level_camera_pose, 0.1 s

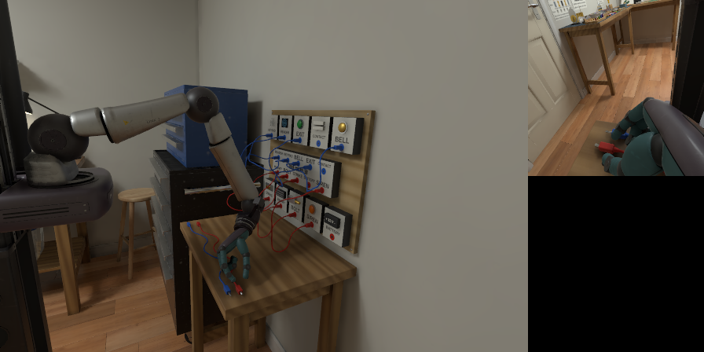R -53 423 626, 33 69 -64, -88 0 -47, 11, tips 15 29 124, 15 65 125, 7 44 74, -10 40 66, -21 39 60. Base. Camera 456, 1 23 97, 100 -4 0
R487606407533569436412500453011t500500500i500500500m500500500r500500500l500500500 B500500500

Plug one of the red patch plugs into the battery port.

R486610403533570436411499454011i499500500m500499499l499500500
